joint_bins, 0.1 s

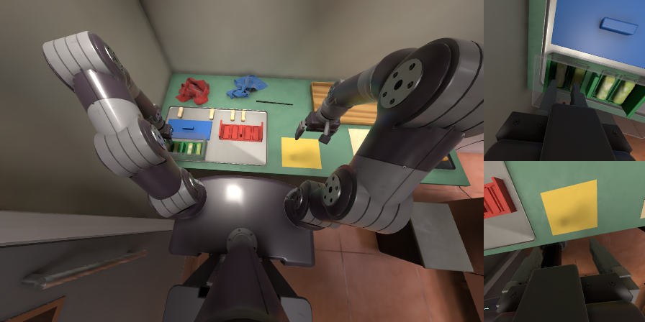R joints 10 -3 28 118 0 37 -10, 338 -238 218, 0 0 -100, 0 -100 0, 94. L joints 32 25 27 112 -36 13 6, 331 397 93, 0 16 -99, 6 -99 -16, 29. Torso joints 777. Base. Camera -3 6 777, 36 3 -93, 8 -100 0

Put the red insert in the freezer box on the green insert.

128 128 128 128 128 128 128 255 115 125 123 133 142 133 125 80 128 128 128 128
